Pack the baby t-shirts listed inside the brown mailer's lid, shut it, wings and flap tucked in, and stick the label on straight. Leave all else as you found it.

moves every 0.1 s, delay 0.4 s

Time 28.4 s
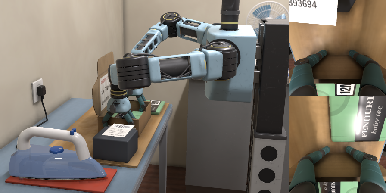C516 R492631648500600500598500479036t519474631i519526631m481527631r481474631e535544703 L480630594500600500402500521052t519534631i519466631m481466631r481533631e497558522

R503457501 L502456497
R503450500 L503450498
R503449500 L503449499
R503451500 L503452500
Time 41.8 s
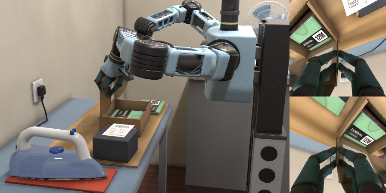C516 R481591654458590486535502406000t518493630i519505630m481507631r481495630e558530716 L469591593466589529433499426000t518505630i519493630m481492631r481504630e507545503

R499501508501485500500t500499500i500501500m500501500r500499500 L496501493499515499500t500501500i500499500m500499500r500501500
R501506521502479498500t500497500i500503500m500503500r500497500 L494506480497521498500t500503500i500497500m500497500r500503500
R503511534503476496500t500496500i500505500m500504500r500495500 L491511467495524497500t500504500i500495500m500496500r500505500
R507511542505475494500t500483500i500520500m500515499r500481500 L491511458493525497500t500517500i500482500m500485499r500518501
R507507544507475495500t501472499i500527500m500524497r500473500 L491507456492525498500t500529499i500476501m500476498r500526501
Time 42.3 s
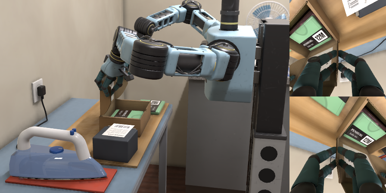C516 R481591655458590485538502408000t518492630i519505630m481509631r481495630e558531717 L469591593467589530430498428000t518506630i519493630m481491631r481505630e508545502

R504501540508475495500t501480500i500522500m500520499r500477500 L489501460491524499500t500523500m500479499r500523501
R499498537510477495500t500491500i500513500m500511500r500486500 L486498466490523499500t500511500m500489500
R489496530512478495500e486494493 L479496476488522500500t500501500m500498500
R481495522512480496500e477489487 L475496486487521500500r500503500
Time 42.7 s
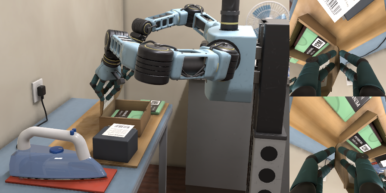C516 R482594664467592478560503420020t518480631i519516631m481519631r481485631e563537721 L467594584477592532415497448019t518518631i519483631m481480631r481515631e512549496

R482496513510485497500 L479496494490515501500
R489498506506491499500 L488498498494509501500i500499500
hold
hold
